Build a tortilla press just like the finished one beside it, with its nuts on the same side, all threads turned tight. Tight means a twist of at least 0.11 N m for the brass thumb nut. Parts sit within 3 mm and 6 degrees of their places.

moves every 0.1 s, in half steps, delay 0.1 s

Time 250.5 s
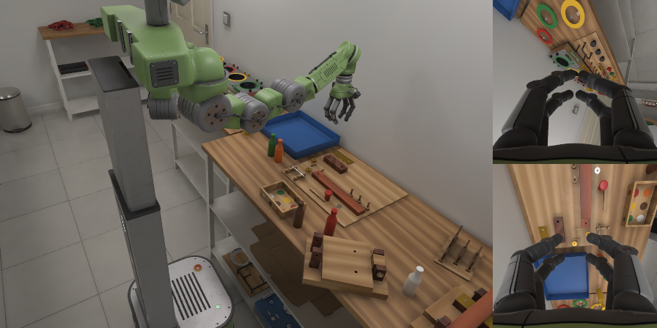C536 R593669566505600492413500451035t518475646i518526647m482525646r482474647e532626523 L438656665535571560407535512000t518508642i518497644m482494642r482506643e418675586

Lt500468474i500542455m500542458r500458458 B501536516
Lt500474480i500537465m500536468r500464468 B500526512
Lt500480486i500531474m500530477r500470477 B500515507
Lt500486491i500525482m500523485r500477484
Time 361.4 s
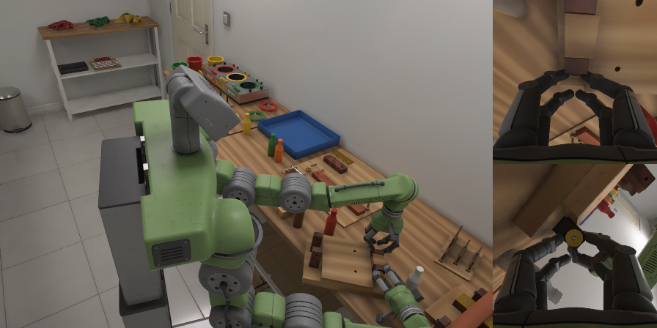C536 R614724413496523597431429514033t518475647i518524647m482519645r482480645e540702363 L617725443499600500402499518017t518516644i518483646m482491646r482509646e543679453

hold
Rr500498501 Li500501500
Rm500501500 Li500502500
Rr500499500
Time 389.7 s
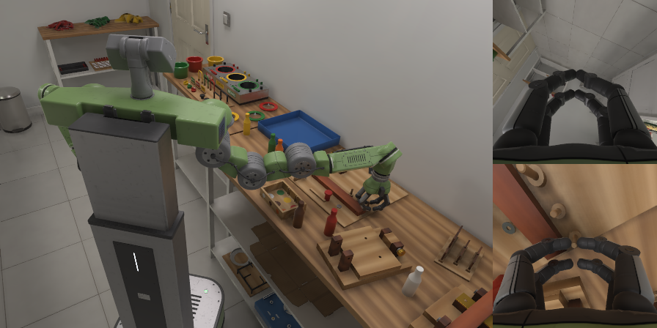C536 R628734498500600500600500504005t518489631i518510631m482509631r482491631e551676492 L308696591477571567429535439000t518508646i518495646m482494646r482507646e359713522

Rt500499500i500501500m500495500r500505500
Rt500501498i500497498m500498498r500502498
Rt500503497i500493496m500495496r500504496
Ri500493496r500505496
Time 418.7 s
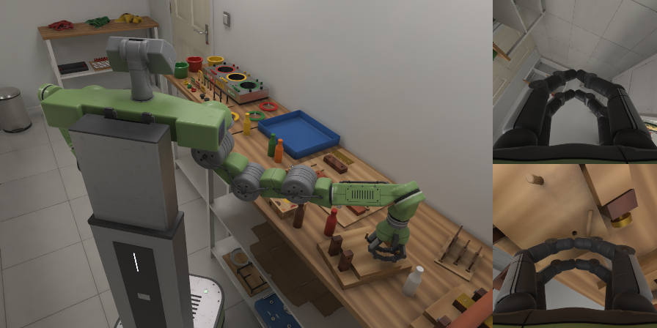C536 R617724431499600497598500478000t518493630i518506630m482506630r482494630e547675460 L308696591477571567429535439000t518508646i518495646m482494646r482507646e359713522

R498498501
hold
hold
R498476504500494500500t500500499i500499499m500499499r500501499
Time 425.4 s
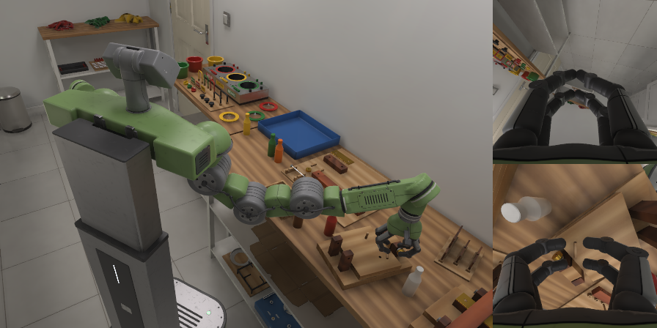C536 R622715430499600500404499527022t518481630i518519631m482519631r482481630e550674442 L345696603497571570415535461000t518508646i518495646m482494646r482507646e374713522

R498514501
R497530502499500498500 Lr500496498
R497536502 Lt500497499
R497528499
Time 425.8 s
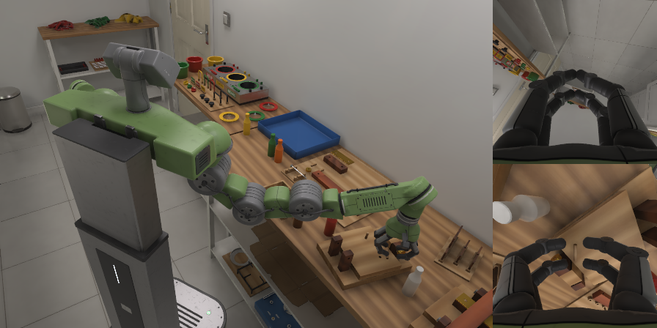C536 R622721430500600500404500527022t518481630i518519631m482519631r482481630e549678443 L345696603497571570415535461000t518508646i518495646m482494646r482506646e374713522

R497516499
hold
hold
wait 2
R497514499 Lt500498499
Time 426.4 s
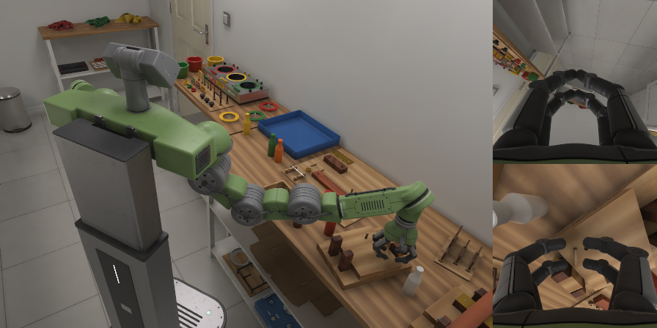C536 R622723430500600500404500527022t518481630i518519631m482519631r482481630e549680443 L345696603497571570415535461000t518508646i518495646m482494646r482506646e374713522

R497530499
R497532499
R497522499 Lr500497499
R497512499
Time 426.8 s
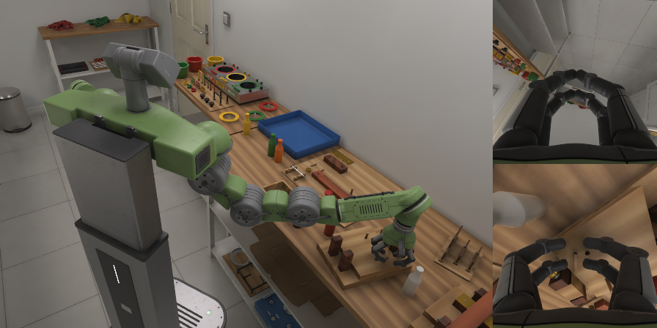C536 R622729430500600500404500527022t518481630i518519631m482519631r482481630e549685443 L345696603497571570415535461000t518508646i518495646m482494646r482506646e374713522

hold
hold
Rt500502500i500497500m500497500r500503500
Rt500504500i500495500m500495500r500505500
Rt500504500i500495500m500495500
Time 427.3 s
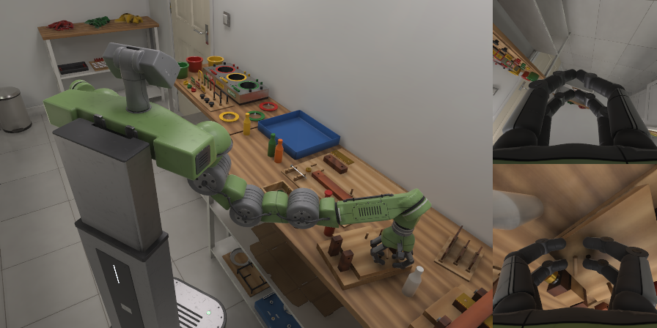C536 R622730430500600500404500527018t518483631i518517631m482517631r482483630e549685443 L345696603497571570415535461000t518508646i518495646m482494646r482507646e374713522

Rt500504500i500495500m500495500r500505500
Rt500503500i500495500m500495500r500505500
Rt500503500i500495500m500495500r500505500
Rt500503500i500495500m500495500r500505500
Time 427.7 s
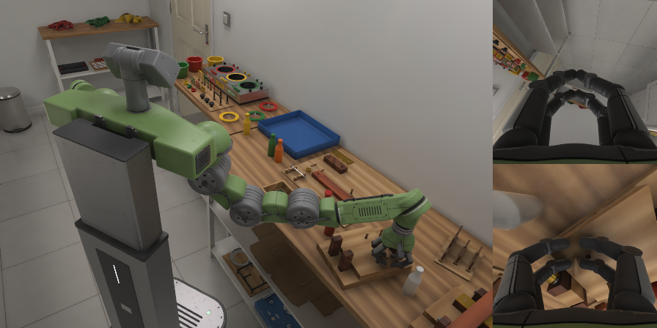C536 R622730430500600500404500527009t518487631i518512631m482512631r482488630e549685443 L345696603497571570415535461000t518508646i518495646m482494646r482507646e374713522

Rt500504500i500495500m500495500r500505500
Rt500504500i500495500m500495500r500505500
Rt500504500i500496500m500499500r500501500
Rt500504500m500500499r500500499
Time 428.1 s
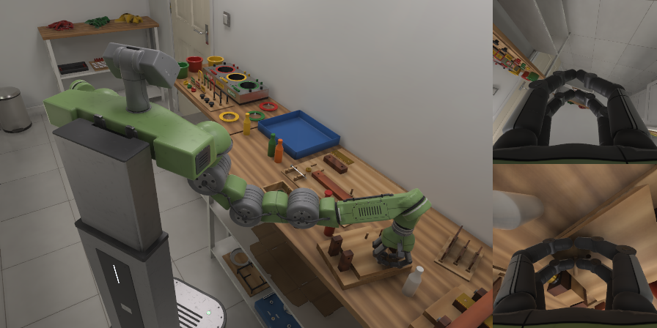C536 R622729430500600500404500527000t518491631i518506631m482509632r482491632e549685443 L345696603497571570415535461000t518508646i518495646m482494646r482507646e374713522

Rt500502500m500498499r500502499
Rt500501498i500496497m500495497r500505497
Rr500505498
hold
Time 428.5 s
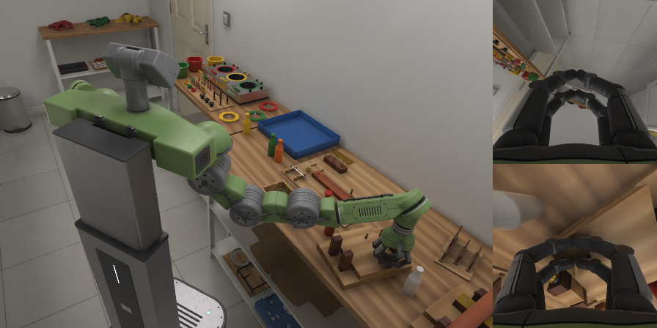C536 R622730430500600500404500527000t518492631i518505631m482509631r482491631e549685443 L345696603497571570415535461000t518508646i518495646m482494646r482507646e374713522

hold
R497488499
R497478499
R497474499
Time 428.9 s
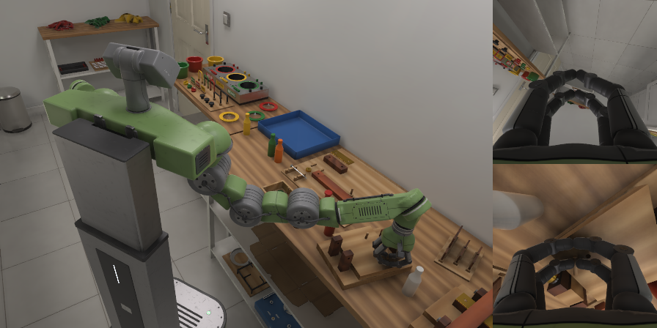C536 R622728430500600500404500527000t518492630i518505630m482507630r482494630e549684443 L345696603497571570415535461000t518508646i518495646m482494646r482507646e374713522

R497476499
R497484499
R497492499
hold
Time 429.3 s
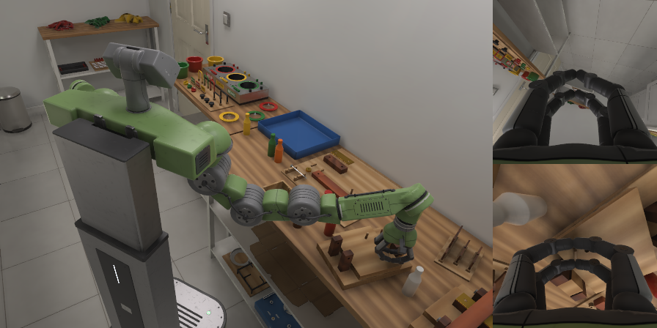C536 R622725430500600500404500527000t518492630i518505630m482507630r482494630e549682443 L345696603497571570415535461000t518508646i518495646m482494646r482507646e374713522

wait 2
Rt501500500i500499499m500499499r500501499
R497498499t500496500i500505500m500504500r500496500
Rt500491501i500512500m500510500r500490500
Rt500490501i500513501m500512501r500488501
hold
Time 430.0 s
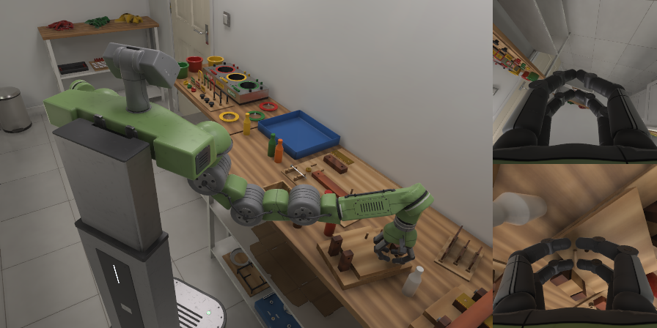C536 R622725430500600500404500527014t518484631i518514630m482514630r482486630e549681443 L345696603497571570415535461000t518508646i518495646m482494646r482507646e374713522

Ri500505500
Rr500498500
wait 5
R497508499
R497520499
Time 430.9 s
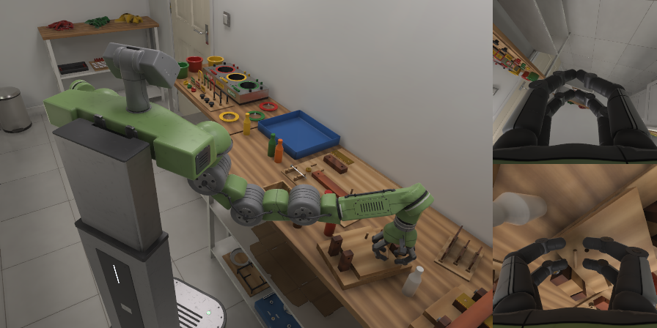C536 R622725430500600500404500527022t518481631i518519630m482519631r482481631e549682443 L345696603497571570415535461000t518508646i518495646m482494646r482507646e374713522

R498522501
R498516501501500497500
R497510499
R496508498
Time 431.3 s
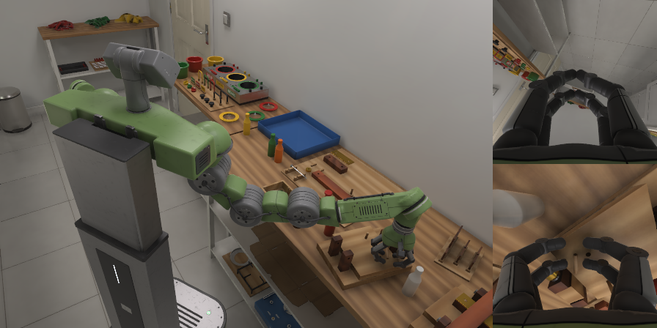C536 R623729430501600500404501527022t518481631i518519630m482519631r482481631e548685443 L345696603497571570415535461000t518508646i518495646m482494646r482507646e374713522

hold
hold
hold
R498500501
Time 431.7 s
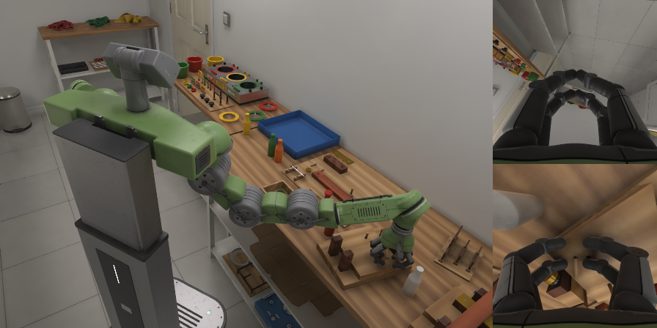C536 R623730430501600500404501527022t518481631i518519630m482519631r482481631e548686443 L345696603497571570415535461000t518508646i518495646m482494646r482507646e374713522

hold
R497500499
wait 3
Rt500506500i500495501m500495500r500505500
hold
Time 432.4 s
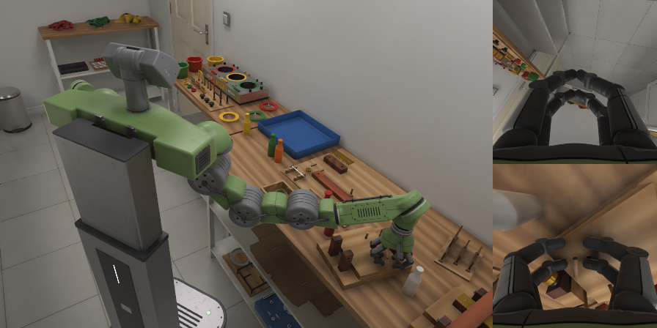C536 R623731430501600500404501527020t518482631i518518631m482518631r482482631e548686443 L345696603497571570415535461000t518508646i518495646m482494646r482507646e374713522

Rt500506500i500495500m500495500r500505500
Ri500494500m500495500r500505500
Rt500503500i500494500m500495500r500505500
Rt500503500i500495500m500495500r500505500
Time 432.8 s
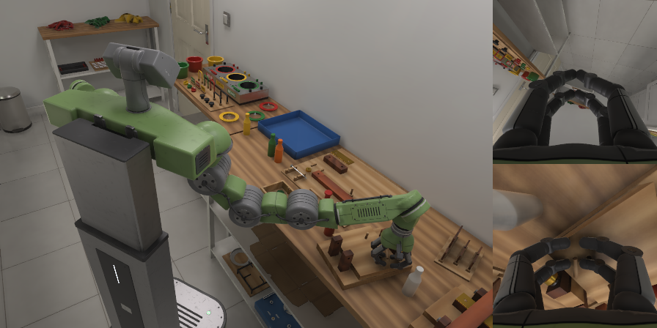C536 R623731430501600500404501527009t518488631i518512631m482513631r482487631e548686443 L345696603497571570415535461000t518508646i518495646m482494646r482507646e374713522

Rt500504500i500494500m500495500r500505500 Lr500496498
Rt500504500i500495500m500494500r500506500
Rt500504499m500500499r500500499
Ri500499499m500498498r500502498
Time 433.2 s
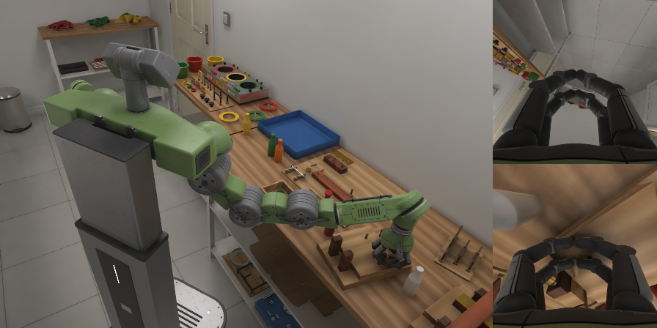C536 R623731430501600500404501527000t518492631i518506631m482509632r482491632e548686443 L345696603497571570415535461000t518508646i518495646m482494646r482506646e374713522

Rt500501498i500496497m500495497r500505497
Rt500502497i500494496m500492496r500508496
hold
hold
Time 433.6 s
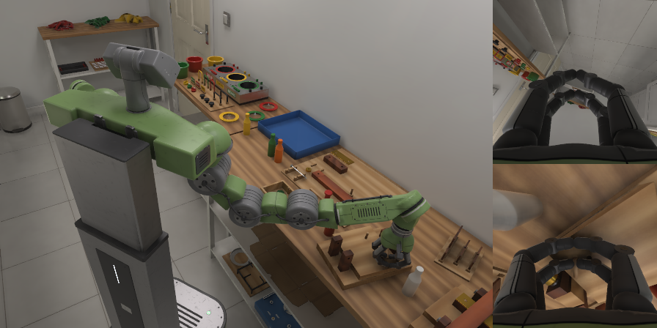C536 R623731430501600500404501527000t518492630i518505630m482509631r482491631e548686443 L345696603497571570415535461000t518508646i518495646m482494646r482506646e374713522

R497492499i500495497
R497486499t500501500i500498499m500496498r500504498
R497482499
R497482499i500499499
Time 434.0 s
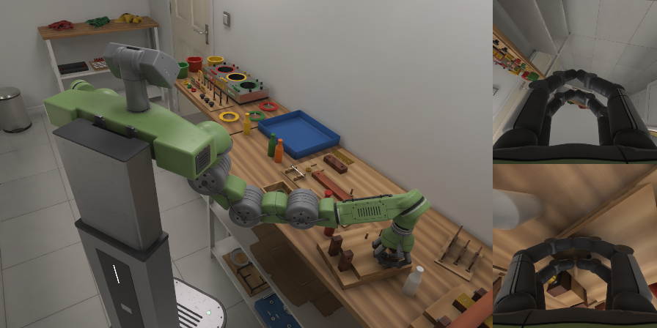C536 R623729430501600500404501527000t518492630i518505630m482509631r482491631e548685443 L345696603497571570415535461000t518508646i518495646m482494646r482506646e374713522

R497482499t500501499 Lr500497499
R497482499
R497482499
R497484499i500498499
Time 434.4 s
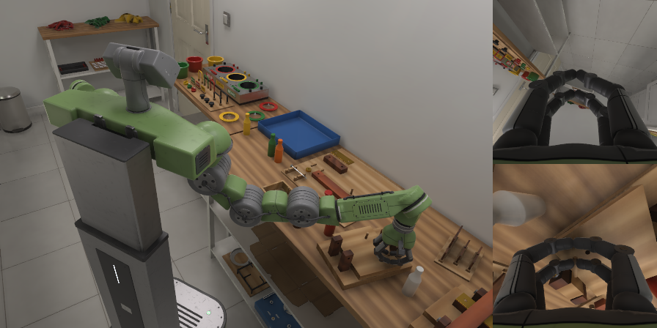C536 R623726430501600500404501527000t518492630i518505630m482509631r482491631e549683443 L345696603497571570415535461000t518508646i518495646m482494646r482507646e374713522

R497490499
hold
Ri500497499
hold
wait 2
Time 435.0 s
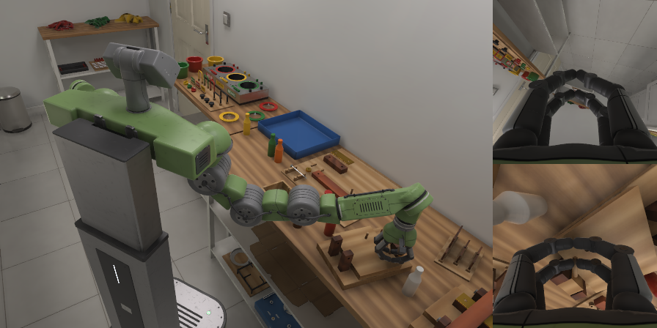C536 R623725430501600500404501527000t518492630i518505630m482509631r482491631e549682443 L345696603497571570415535461000t518508646i518495646m482494646r482507646e374713522

hold
hold
hold
hold
hold
hold
hold
hold
hold
hold
hold
hold
hold
hold
hold
Ri500498499
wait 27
Lr500496498
hold
hold
Lr500496499
hold
hold
hold
hold
R497496499502502499500
R495484499508516498500
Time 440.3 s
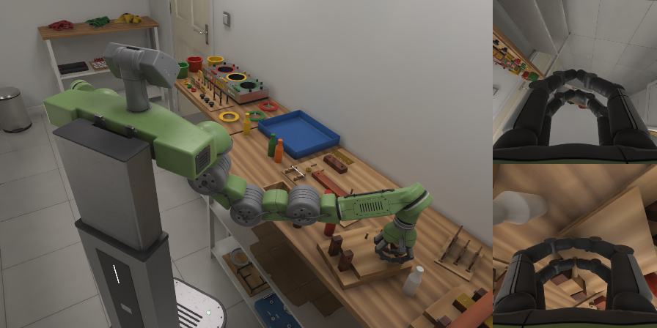C536 R623725430501600500404501527000t518492630i518505630m482509631r482491631e549682443 L345696603497571570415535461000t518508646i518495646m482494646r482506646e374713522

R495472499514532496500
R495470499523548496500
R493476500530556496500
R493482500534560498500 Lr500497498
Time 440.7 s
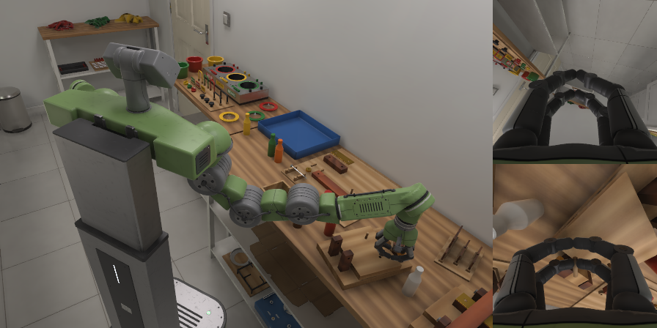C536 R622720431506599515417497556000t518492630i518505630m482509631r482491631e546677439 L345696604497571570415535461000t518508646i518495646m482494646r482506646e374713522

R493486500533560501500e478500476
R493488500535560505500e481508476
R494490501535558507500e483512475
R496488500537558511500e484514477
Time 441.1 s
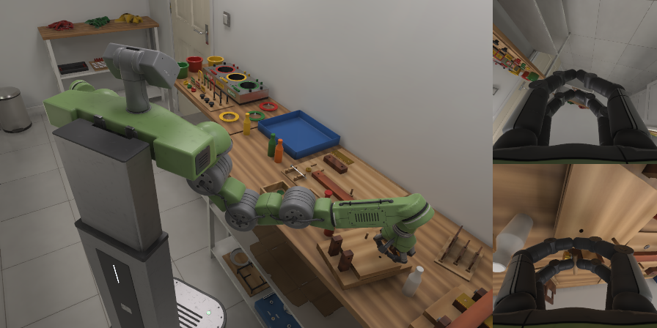C536 R621717432514594532445480581000t518492630i518505630m482509631r482491631e541678434 L345696603497571570415535461000t518508646i518495646m482494646r482507645e374713522

R494492501539556514500e484516477
R493492500541554518500e486516476
R493494500542552519500e482514478
R493494500543550521500e485518479 Le500498500
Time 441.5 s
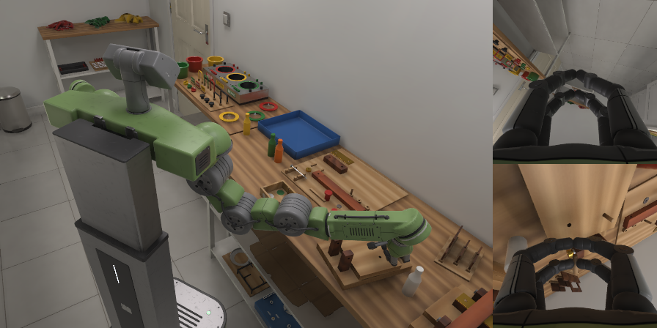C536 R621716432521584551485452586000t518492630i518505630m482509631r482491631e538682429 L345696603497571570415535461000t518508646i518495646m482494646r482507645e374713522

R494494501542548524500
R494494501544546527500
R494494501545542529500
R494498501546540531500
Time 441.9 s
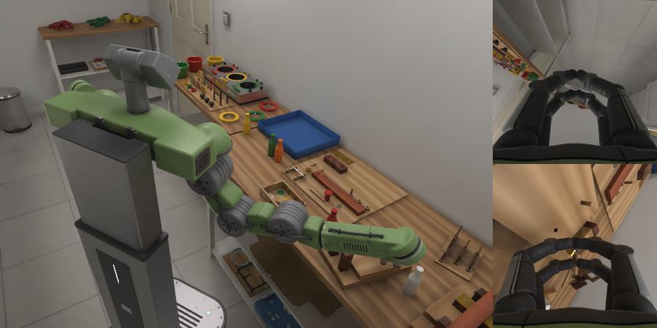C536 R620714433527569567524428565000t518492630i518505630m482509631r482491631e535683425 L345696603497571570415535461000t518508646i518495646m482494646r482507645e374713522

R494498501546538533500
R494496501547536535500
R494496501548532537500
R495498503549530539500
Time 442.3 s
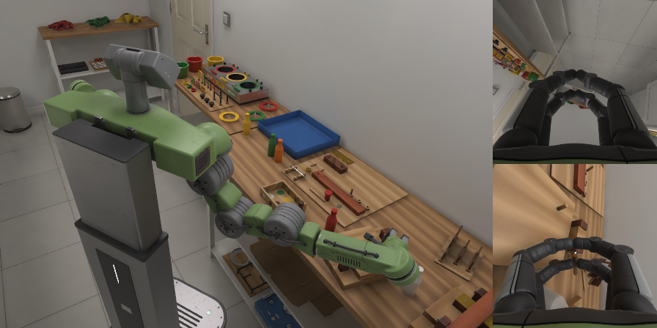C536 R620713434532552579557423527000t518492630i518505630m482509631r482491631e533683422 L345696603497571571415535461000t518508646i518495646m482494646r482507645e374713522

R495500503549526539500
R495500503550524540500
R495500503551520542500
R495502503550516545500
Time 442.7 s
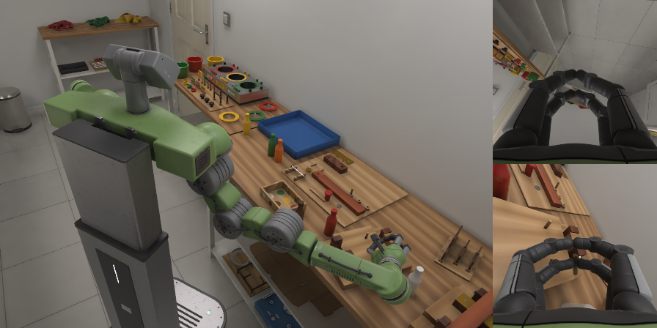C536 R619713435536531588580441488000t518492630i518505630m482509631r482491631e531688420 L345696603497571571415535461000t518508646i518495646m482494646r482507645e374713522

R495502503550514545500 Lr500496499
R495502503550510545500
R495504503548508541500
R495504503538504533500
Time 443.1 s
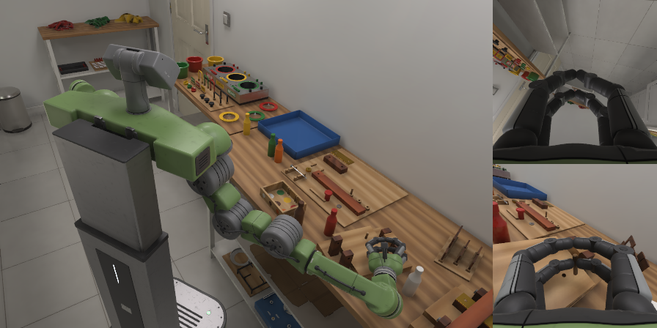C536 R618713435538508592592484464000t518492630i518505630m482509631r482491631e532693419 L345696603497571571415535461000t518508646i518495646m482494646r482507646e374713522

R495506503529502525500
R497504502514500512500
hold
hold
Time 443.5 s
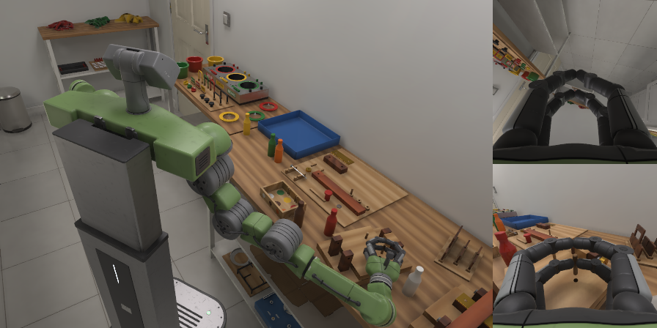C536 R618714436538500593593500462000t518492630i518505630m482509631r482491631e532695419 L345696603497571571415535461000t518508646i518495646m482494646r482507646e374713522

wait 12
Lr500497498
hold
Lm500503498
hold
hold
Lm500503499
hold
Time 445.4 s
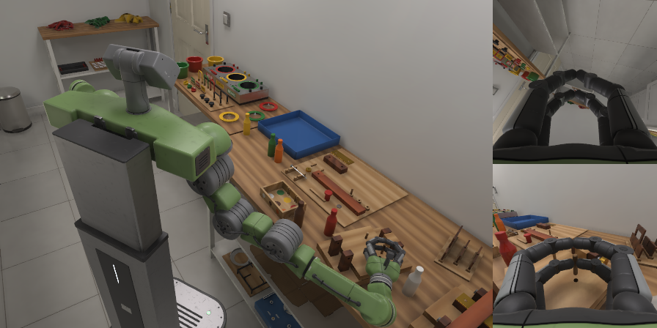C536 R618714436538500593593499462000t518492630i518505630m482509631r482491631e532695419 L345696603497571571415535461000t518508646i518495646m482493646r482506646e374713522

hold
hold
hold
hold
hold
hold
hold
hold
hold
Lr500496499
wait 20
Ri500499499
hold
hold
hold
Ri500498499
hold
Ri500497499
hold
hold
hold
hold
hold
hold
hold
hold
hold
hold
hold
hold
hold
hold
hold
R500504500i500498499
R500508500501500502500
R499510503499500503500
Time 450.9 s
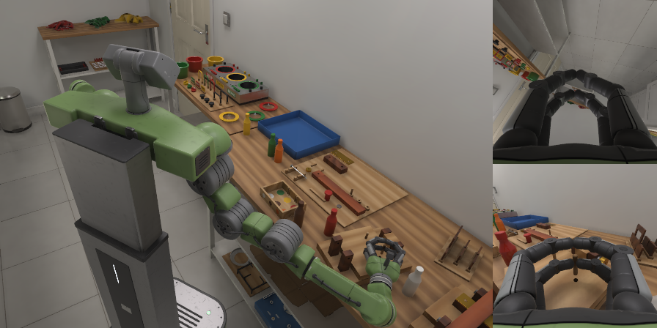C536 R618715436538500593593500462000t518492630i518504630m482509631r482491631e532695419 L345696603497571571415535461000t518508646i518495646m482493646r482506646e374713522

R499510503
R498510501
R497508499
R497506499
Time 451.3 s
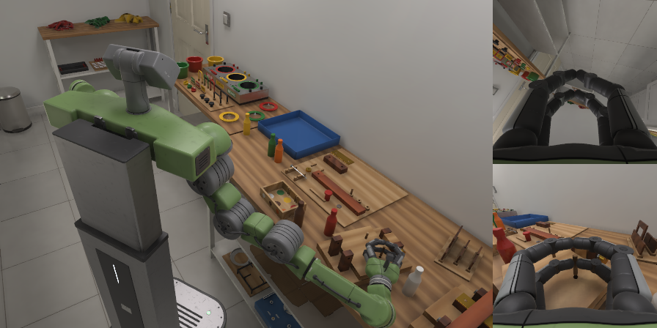C536 R618717436538501593593500462000t518492630i518504630m482509631r482491631e533696419 L345696603497571571415535461000t518508646i518495646m482493646r482506646e374713522

hold
R498498501
hold
hold
hold
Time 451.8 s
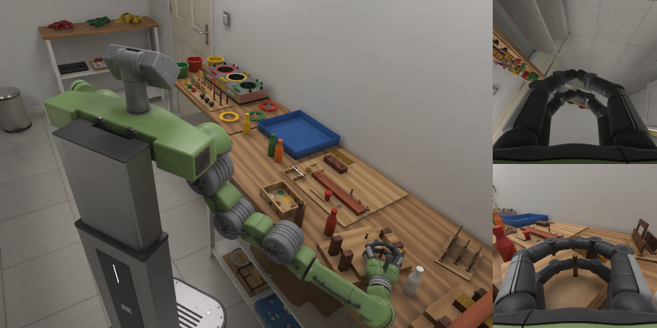C536 R618718436538501593593500462000t518492630i518504630m482509631r482491631e533696419 L345696603497571571415535461000t518508646i518495646m482493646r482506646e374713522

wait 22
Ri500499499
hold
hold
hold
hold
Ri500498499
Ri500497499
hold
hold
hold
hold
hold
hold
hold
hold
hold
R497500499e498508501
R497504499e497516502 Le498500501
R498506501i500498499
R498504501
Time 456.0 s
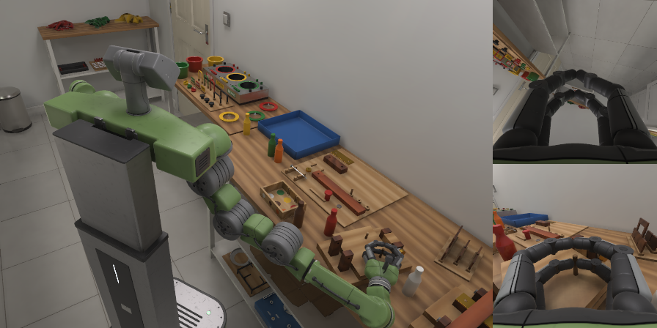C536 R618719436538501593593500462000t518492630i518504630m482509631r482491631e532698419 L345696603497571571415535461000t518508646i518495646m482493646r482506646e374713522

R498506501
R497506499
hold
hold
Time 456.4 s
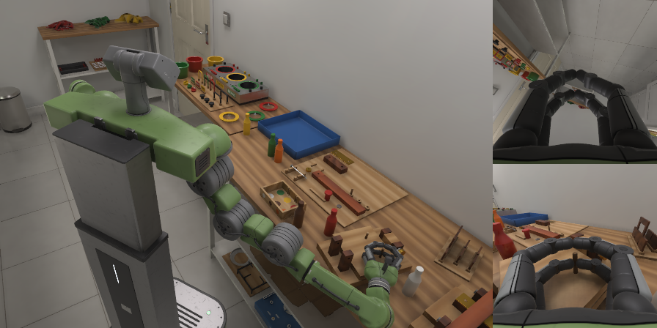C536 R618720436538501593593500462000t518492630i518504630m482509631r482491631e533699419 L345696603497571571415535461000t518508646i518495646m482493646r482506646e374713522

hold
hold
R498498501
hold
hold
